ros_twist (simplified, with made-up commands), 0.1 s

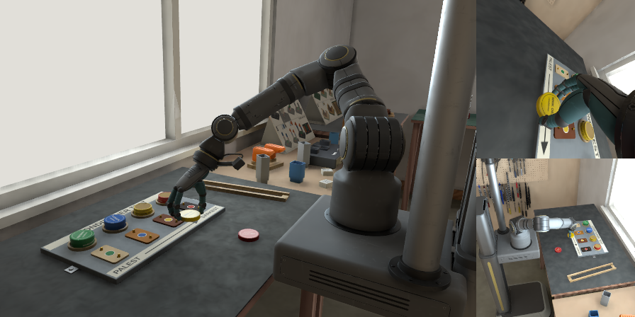R 439 78 70, 0 0 -100, 45 89 0, 47, tips 13 8 105, 18 68 105, 3 68 105. Base. Camera -66 758 453, 46 -84 -28, -87 -49 2

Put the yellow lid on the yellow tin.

twist: {linear: {x: 0.215, y: -0.036, z: 0.004}, angular: {x: 0.00, y: 0.01, z: -0.16}}
gripper: {position: 0.032}
thumb: {thumb_x: 0.000, thumb_y: 0.000, thumb_z: 0.000}
index: {index_x: 0.000, index_y: 0.000, index_z: 0.000}
middle: {middle_x: 0.000, middle_y: 0.000, middle_z: 0.000}
cmd_vel: {linear: {x: 0.000, y: 0.000}, angular: {z: 0.00}}
